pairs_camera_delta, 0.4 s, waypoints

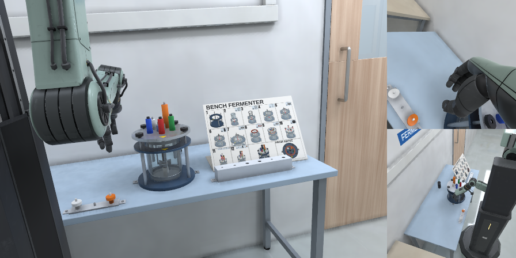R -304 58 877, 8 97 25, -51 -17 84, 33, tips 19 30 148, 31 82 150, 8 82 150, -13 48 80. Base. Camera 439, -8 -97 -24

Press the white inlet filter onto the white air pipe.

position x=-90 y=+125 z=-53 rotation rx=-2.1 ry=-24.0 rz=-6.2 thumb thumb_x=+0 thumb_y=-1 thumb_z=+0 index index_x=+0 index_y=+0 index_z=+0 middle middle_x=+0 middle_y=+1 middle_z=+0 ring ring_x=+0 ring_y=+1 ring_z=+0
